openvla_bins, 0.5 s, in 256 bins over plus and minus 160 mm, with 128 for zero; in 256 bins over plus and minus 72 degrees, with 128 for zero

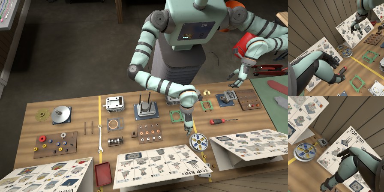R 221 156 798, 0 44 90, 10 89 -44, 61, tips 13 -11 103, 13 89 104, 5 37 62. L 476 -78 830, -30 42 86, 3 -90 44, 30, tips 13 -18 105, 18 -61 105, 4 -60 105. Base. Camera 965, 5 -44 -89

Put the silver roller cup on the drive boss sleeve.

128 128 128 128 128 128 191 128 128 128 128 128 128 128 128 128 128 128 128 128 128 128 94 128 128 128 128 128 128 128 128 128 129 196 128
